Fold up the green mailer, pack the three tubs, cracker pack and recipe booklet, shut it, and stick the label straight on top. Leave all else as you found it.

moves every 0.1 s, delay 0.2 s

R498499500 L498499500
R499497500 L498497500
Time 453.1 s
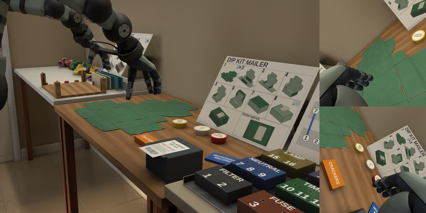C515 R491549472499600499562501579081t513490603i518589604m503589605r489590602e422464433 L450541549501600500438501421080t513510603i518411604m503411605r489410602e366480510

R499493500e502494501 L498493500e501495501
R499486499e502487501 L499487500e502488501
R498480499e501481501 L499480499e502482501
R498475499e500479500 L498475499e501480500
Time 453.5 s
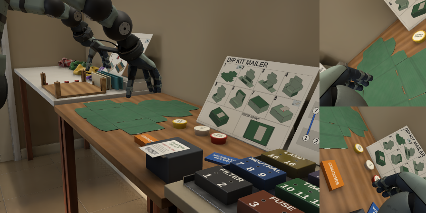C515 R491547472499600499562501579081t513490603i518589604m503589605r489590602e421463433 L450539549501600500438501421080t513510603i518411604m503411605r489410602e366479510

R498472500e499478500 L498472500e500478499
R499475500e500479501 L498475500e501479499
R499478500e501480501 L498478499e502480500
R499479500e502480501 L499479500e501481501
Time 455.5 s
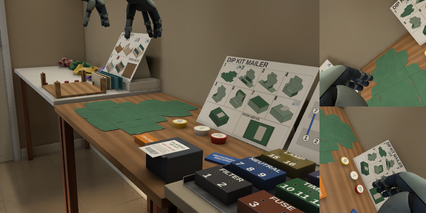C515 R491509472499600499562501579081t513490603i518589604m503589605r489590602e422424433 L450502549500600500438500421080t513510603i518411604m503411605r489410602e367440510

R486515509501489499500t500503501i500497501m500497500r500497500e507505516 L480512502500508499500t500497501i500503501m500503500r500503500
R475531519502479499500t500506501i500494501m500493500r500493500e515511532 L463525504501515499500t500494501i500506501m500507500r500507500
R469538526502474499500t500509501i500491501m500490500r500491500e521516538 L454532506500519498500t500491501i500509501m500510500r500510500
R469537526503474499500t500511500i500490500m500489500r500490500e526517528 L454533506500519498500t500489500i500510500m500511500r500511500
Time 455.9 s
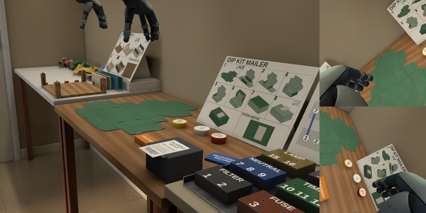C515 R488514474500600500553500585081t513491604i518588605m503588605r489588602e422424435 L445505549501600501433501426080t513509604i518412605m503412605r489412602e363439512

R470538524503474500500t500509500i500493500m500494500r500494500 L456532503500518498500t500491500i500507500m500506500r500506500
R471538522503474500500t500509501r500494500 L457531500501519498500t500491501r500505500
R472538521503474499500t500501500i500499500m500499500r500499500 L457531500501519499500t500499500i500501500m500501500r500501500
R471538522503474499500t500502500i500497500m500496500r500497500e532525516 L456532503500519499500t500498500i500503500m500504500r500504500
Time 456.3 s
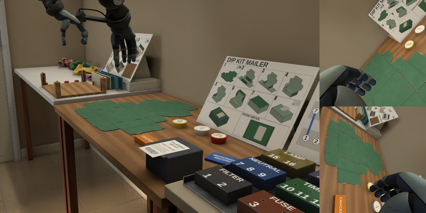C515 R476530486500600504518496598062t513503604i518576605m503577605r490578602e432431447 L427519552504600501415504447061t513497604i518423605m503423605r490422602e344437526

R471537524503474500500t500510499i500495500m500497500r500497500 L456532505500518499500t500490499i500505500m500503500
R473534523503476500500t500499500i500499500m500499500r500499500 L456532505500518498500t500501500i500501500m500501500r500501500
R482522514502485499500t500502500i500498500m500498500r500499500 L456533503500519498500t500498500i500502500m500502500r500501500
R493507504501495499500t500496500i500501500 L457531503500519498500t500504500i500499500
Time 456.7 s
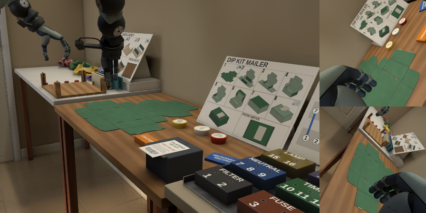C515 R464546496498600508479492598052t513509605i518573605m503574605r490574602e445441454 L409533554506600501404506472052t513491605i518427605m503425605r490426602e327443537

R498500498500499500500r500499500 L456531502501519499500
L460528502501517499500
L475518501501511499500
Rt500499500
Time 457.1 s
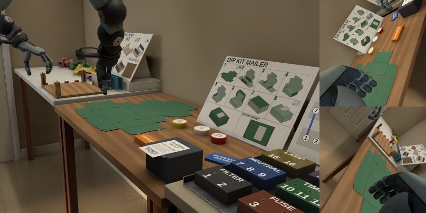C515 R461550498498600508471491595054t513506605i518573605m503573605r490574602e448446458 L390547556509600500400509498054t513494605i518427605m503427605r490426602e310454545

hold
hold
L500499498
hold
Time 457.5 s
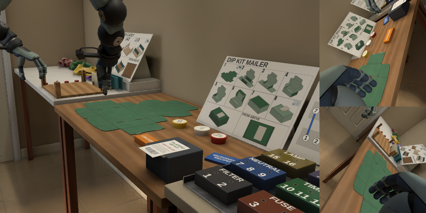C515 R461550498498600508471491595055t513506605i518573605m503573605r490574602e448446458 L386550557509600500401509505054t513494605i518427605m503427605r490426602e306458547

R499498498
R499498498 L499499498
hold
hold
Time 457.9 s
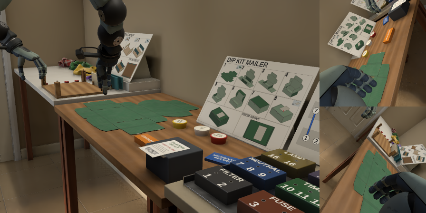C515 R461550498498600508471491595055t513506605i518573605m503573605r490574602e448446458 L386550557509600500401509505054t513494605i518427605m503427605r490426602e306458547

hold
B501501499
B506506496
B512513492
L499500502 B518520488
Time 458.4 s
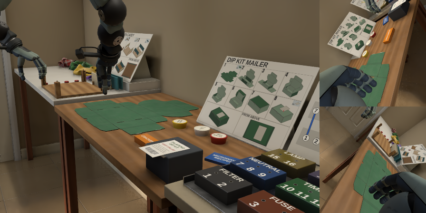C515 R461550498498600508471491595055t513506605i518573605m503573605r490574602e448446458 L386550556509600500401509505054t513494605i518427605m503427605r490426602e306458547

R499500503 B524526484
B530531481
B535536478
B540541475
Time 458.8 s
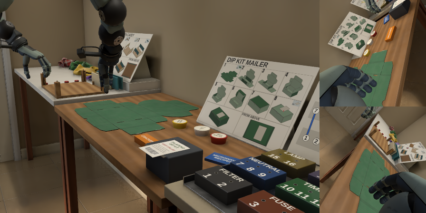C515 R462550504498600509474491596055t513506605i518573605m503573605r490574602e447446465 L389550565509600500401509508054t513494605i518427605m503427605r490426602e308458559

B543544472
B546547470
B548549469
B550551467
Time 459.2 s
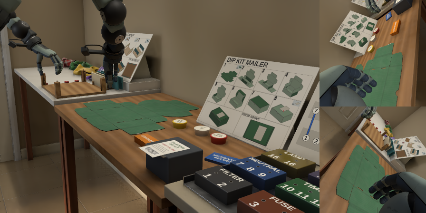C515 R463550520499600509481491598055t513506605i518573605m503573605r490574602e446446482 L395550586509600499402509515054t513494605i518427605m503427605r490426602e314457585

B550550468
B549550469
B548549469
B545546470
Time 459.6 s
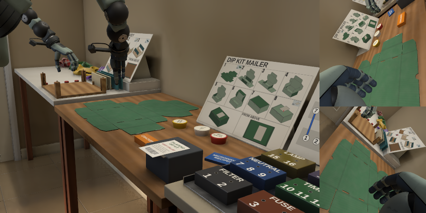C515 R467550540499600508490492599055t513506605i518573605m503573605r490574602e446446502 L405550612509600498404509525054t513494605i518427605m503427605r490426602e324457618

B543544472
B538540475
B534536478
B529530481
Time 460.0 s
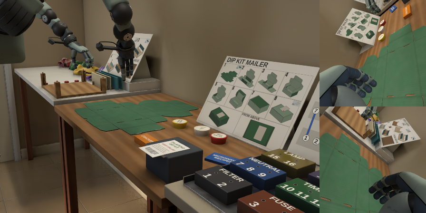C515 R472550557500600508499492600055t513506605i518573605m503573605r490574602e448445522 L417550634509600497406509533054t513494605i518427605m503427605r490426602e337457648

B523524485
B517518489
B510511493
B504505497
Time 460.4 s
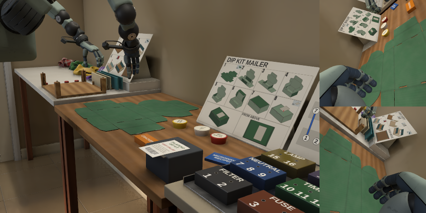C515 R476550569501600508505492600055t513506605i518573605m503573605r490574602e450445534 L425550649509600496408509538054t513494605i518427605m503427605r490426602e346457666

hold
hold
hold
hold
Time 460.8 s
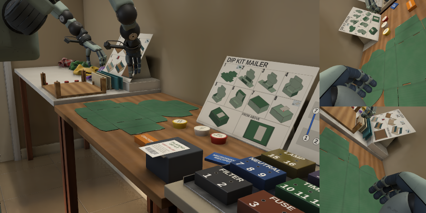C515 R477550570501600509506491599055t513506605i518573605m503573605r490574602e450445537 L427550652509600497409509540054t513494605i518427605m503427605r490426602e348457671

hold
hold
hold
hold
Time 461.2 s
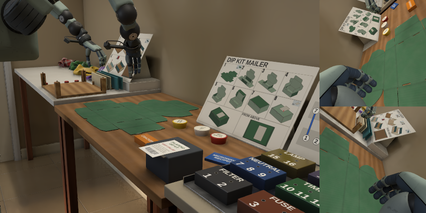C515 R477550570501600509506491599055t513506605i518573605m503573605r490574602e450446537 L427550652508600496409509540054t513494605i518427605m503427605r490426602e348457671

Lt500501500
Lt500504500i499495500m500509498r500506499
Lt500510500i497490500m500528483r500523492
Lt500514499i496488499m501534467r501538472
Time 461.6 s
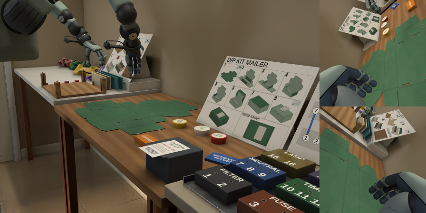C515 R477550570501600509506491599055t513506605i518573605m503573605r490574602e450446537 L427550651509600497409509540054t513494605i518427605m503427605r490426602e348457671

Lt500513498i496489498m502526464r502533458
hold
Lt500504499
Lm500501495r501501494
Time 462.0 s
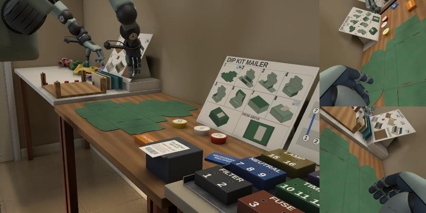C515 R477550570501600509506491599055t513506605i518573605m503573605r490574602e450446537 L427550652509600497409509540056t513507604i514414605m505461576r491463577e348457671

Lm500500496r500499496
hold
Rt500497500i499504500m500492498r500497499
Rt500491500i497509500m500477488r500483494
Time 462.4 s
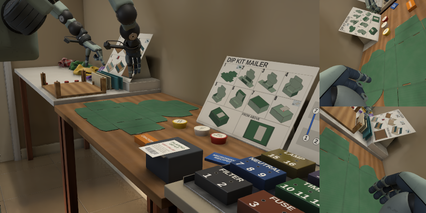C515 R477550570501600509506491599055t513506605i518573605m503573605r490574602e450446537 L427550651509600497409509540061t513511603i513411604m505464564r492467558e348457671

Rt500487499i496512499m501469472r501465478
Rt500487498i496511498m502473463r502465462
Ri497507498m502485472r502477463
Rt500495499i499504499
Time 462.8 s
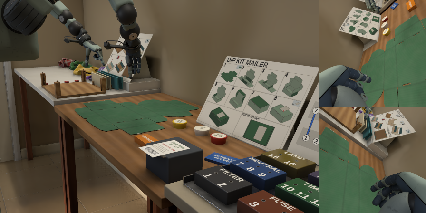C515 R477550570501600509506491599056t512498605i515582605m504551594r490556596e450446537 L427550651509600497409509540061t512511603i513411604m505464563r491466556e348457671

Rm500498494
Rm500500496r500500495
R502500500500499500500t500507502i500493502 L502500500500501500500t500493502i500506502
R519504506501491500500t500510499i500490499 L520503503500508499500t500491500i500509499
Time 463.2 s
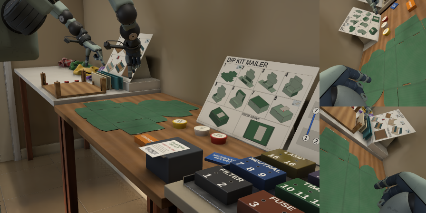C515 R477550570501600509506491599061t512489603i513589604m505536566r492533559e450446537 L427550651509600497409509540061t512511603i513411604m505464563r491466556e348457671

R538508513503482500500t500513495i500488496r500500499 L541507505499517499500t500488496i500512495
R548512516503477501500t500512489i500490490 L552510506498521499500t500488490i500511490
R548514514503477501500t501511488i500491488e537551479 L552510506498520498500t500488487i500510487
R540518511502481500500t501507495i500495497e533554475 L545514505499518498500t501492493i500504496
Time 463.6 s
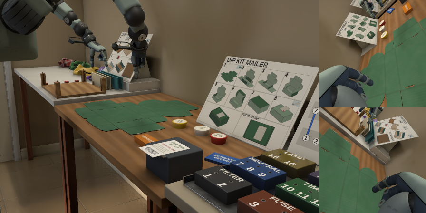C515 R484551573500599510493490599046t512499603i513578604m505537563r492534556e456452536 L435551653509599495414510550047t512502604i513421604m505464563r491466556e358460671

R530524508502488499500t501510499i501491498m500500498r500500498 L537521505499516498500t500493499i500507499m500500498r500500498
R518531506502494499500t500501498i500500498m500500499r500500499 L526529504499511498500t500501499i500500498m500499500r500500499
R510537505501498499500t500501499i500500499 L515536504500505498500t500499498i500500499m500499500
R505539504t500505499i501494499m500500499r500501499 L508540504t500494499i501505499m500500499r500500499
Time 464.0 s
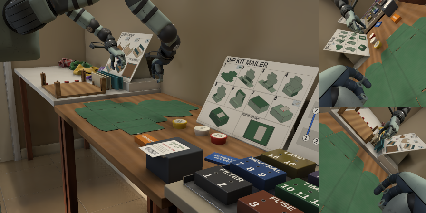C515 R502560579495599513466486593030t513510594i513569596m505537562r492534556e470474528 L456558655508599490431513572030t513490593i513430595m505464562r491466556e378472669

R503540503t499498498i499501498m500500501r500500501 L504541504t500501498i500499498m500501500r500500501
R503540502t500500499i500500499 L503541503t500498500i500502499
R503540502t500507496i501493495m500500499r500500499 L503541502t500492497i501509495m500500498r500500499
R503540503t500498499i500501499m500500501r500500501 L504541502500500500500t500501499i500499500m500500501r500500501
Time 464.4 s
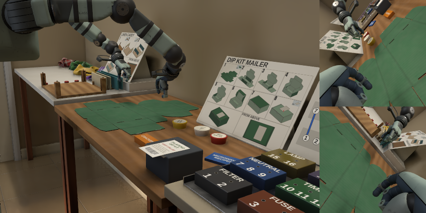C515 R506577581495599513464486592024t513514592i514564594m505537561r492534554e473493528 L461575656509599489435514575025t513487592i513434593m505463561r491466554e387488667

R503539503 L504540503i500497500
R502535501m500500501r500500501 L503535501r500500501
R500526499 L501527500
R498515499 L499516499
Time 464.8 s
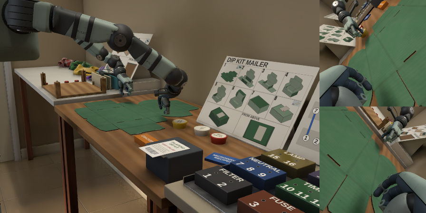C515 R508594582494599513464486592025t513513590i513565591m505537562r492534555e470517528 L463593657509599489435514575025t513487591i513435591m505464562r491466555e391506664

R497505500 L498506499
hold
hold
R497503501 L500502499
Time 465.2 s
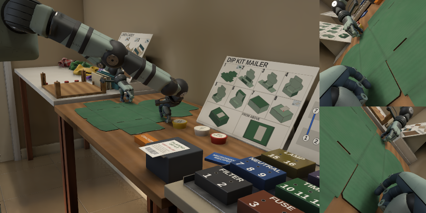C515 R508601582495599513464486592028t513512590i513568591m505537562r492534556e466527529 L464600657509599489435514575028t512489591i513432592m505464563r491466556e392515660

R495503504500500501500 L501502496
R493502507t499498501 L502501493t500501500
R491501509 L504501490t500501500
R490500510500499500500 L504500490501500501500
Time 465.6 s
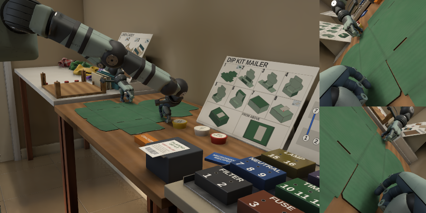C515 R508601582496599513465487593029t513511590i513568591m505537562r492534556e465527529 L464600657509599490435514575028t513489591i513432592m505464563r491466556e392515660

R491496509495499498500t500499500e507479509 L502495492504500504500
R491491508490499497500e511459516 L501490493508500508500
R492486507487500495500t501502499e508452525 L502486493511500510500
R492484506485500494500t502504499e501455531 L502485492512501511500t501497499
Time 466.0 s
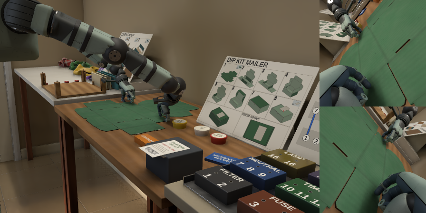C515 R507601585497600509464491593032t512508592i513568591m505537562r492534556e467522531 L465600655506600493434510575031t512492591i513432592m505464563r491466556e394512659

R492485508485500494500t502505498 L503485491513501511500t501496498
R492487509485500494500t502506498 L503487490513500511500t501495498
R491488510484500494500t502507497 L505489489513500511500t501494498
R490490511484500494500t502507497 L505491488513500512500
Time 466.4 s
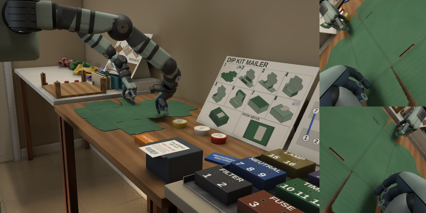C515 R506596586504599488464513592033t512506592i513568591m505537562r492534556e469503542 L466595654491599510435487575032t513493592i513432592m505464563r491466556e401500654

R490492512485500494500t502507497 L506492487512500511500t501494497
R490494512486500494500t502507496 L505493487512500511500
R496493502497500499500t502507496 L499493497503500503500t501494497
R505492488512500505500t502507496 L490493511490500492500t500494497
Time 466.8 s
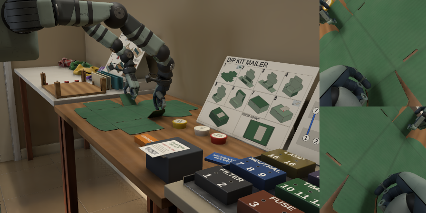C515 R504591588513593465466537587032t512508592i513568591m505537562r492534556e463494555 L467590651476593528439463570031t513492592i513432592m505464563r491466556e409494643

R511500479521501509500 L485500521482500484500
R512506478525501509500t500497501 L486506521479500481500t500502500
R507512483524500509500t499495502 L489512513481500483500t500505502
R503513490520500507500t499495502 L494513506484499486500
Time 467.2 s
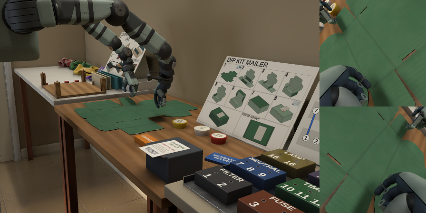C515 R506590586509596475465526590023t514516589i513568591m505537562r492534556e466494549 L466589654482596520437473573024t513484589i513432592m505464563r491466556e405492650

R501513494518500506500t499497501 L497514502486499487500
R496509502514502505500 L501510495489499490500
R489502514508503503500 L508503484494498494500
R484489526504507501500 L514490478497492497500
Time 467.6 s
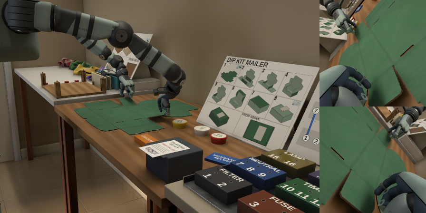C515 R508596583497600506463493593028t513511591i513568591m505537562r492534556e470514531 L464594657504600495434506575028t513489591i513432592m505464563r491466556e394505661

R486477525503513501500 L515478479498486498500e498477505
R488472523503519500500 L515474480499482498500t499500500
R486477526502521500500 L516478476499480498500t498500500
R484487529502521500500 L519488473499479498500
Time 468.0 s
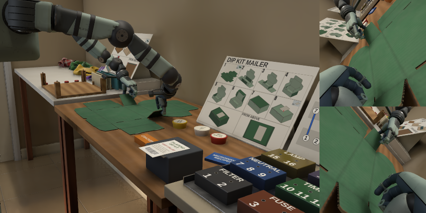C515 R504593591496599515475484595029t513510591i513568591m505537562r492534556e471507534 L469591650511599489427515567029t514490591i513432592m505464563r491466556e393503662

R484498531502520500500 L521497472500479498500
R485507529502520500500 L521506473500480498500
R487513525502519500500 L517514476500481498500t500499499
R491512517502513500500 L510513484500487498500
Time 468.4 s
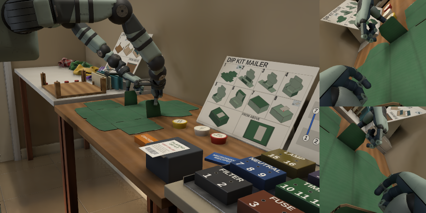C515 R499587603501598519505481598029t513510591i513568591m505537562r492534556e469491543 L478586640517598492411518542029t511490591i513432592m505464563r491466556e395497661

R495506508501506500500 L504506492500494499500t501499499
R502495493500499499500t501500499 L495494506500501499500
R509483479500492499500 L486484518500508500500t502500500
R515479469500487500500 L479479528500513500500
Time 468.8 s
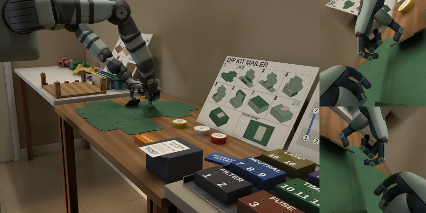C515 R495591611505598520524479595029t513510591i513568591m505537562r492534556e467492548 L483590633520598495405521524028t511489590i513432592m505464563r491466556e399501657

R517481465500483500500 L476480530500517500500t501501500
R516481465499483500500 L477480529500517501500
R514476468497484500500t499500500 L479476527501516503500
R509479478497489500500 L485480519501511503500
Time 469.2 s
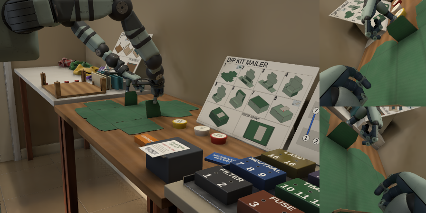C515 R501584600502598521507479598029t514511590i513568591m505537562r492534556e469489540 L476583643519598492410521540028t513489590i513432592m505464563r491466556e392494664

R503490489 L492490509
R499498497499499500500 L497497502
hold
hold
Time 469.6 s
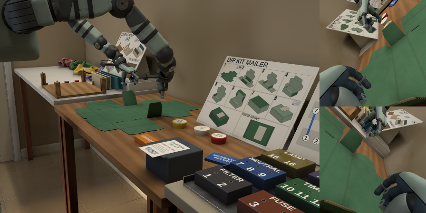C515 R505577591499598518491482598029t513511590i513568591m505537562r492534556e471486535 L470576651515598491417517554029t513489591i513432592m505464563r491466556e388489667

R499499500
R499499500
R499499501
hold
hold
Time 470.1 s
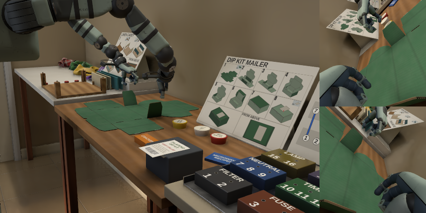C515 R505577591499599517491483598029t513511590i513568591m505537562r492534556e471486535 L470576651514599491417517553029t513489591i513432592m505464563r491466556e388489667

R498502499500499500500 L498501499500502500500
R493514495500493500500t501504500i501496500 L495510498500508500500t500496500i500504500
R488528491500488500500t501507500i501493500 L492520498500514499500t501493500i501507500
R489532496500491500500t501505500i501495500 L494522496500512499500t501491500i501508500
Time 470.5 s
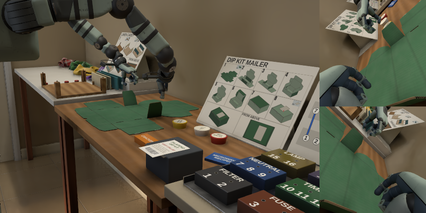C515 R505578591498599517490483598029t513511590i513568591m505537562r492534556e471487535 L469577651514599490419517556029t513489591i513432592m505464563r491466556e388489666

R493526502i500495500 L498520495t500496499i500504499m500500499r500500499
R496514503t500501500i500495500 L500517494500501500500t500503500i500501500r500501500
Ri500496500 L501516495t500501500i500503500
Rt500502500 L502511497m500500501
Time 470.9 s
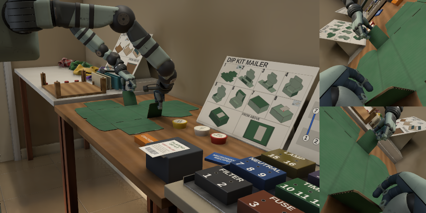C515 R502589590497598517480482596020t514517590i514561591m506536558r492534556e471498535 L468586649513598488427518566017t514482590i514439591m505464562r491466555e391497665

R499501502t501504500 Lt500497500m500499504
Rt500502499i500497499 Lt500496500i500501500r500499500
Rt500501500i500499500 Lt500493498i501507497m500500499r500499499
Lt501488496i502512495m500500497r500500497
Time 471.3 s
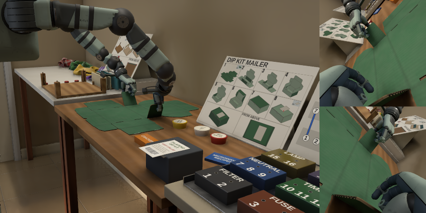C515 R501591590496599517480483596016t514519591i514558591m505537562r492534555e471500535 L469590648513598488427517566017t514482590i514442591m505464562r491467555e392501663

Rt500501500i500501500 Lt501499500i500499500m500500501r501500500
R498498499i500501500 L498498500m500500501r500500501
R498498499 L498498501t500504501
Lt500502501
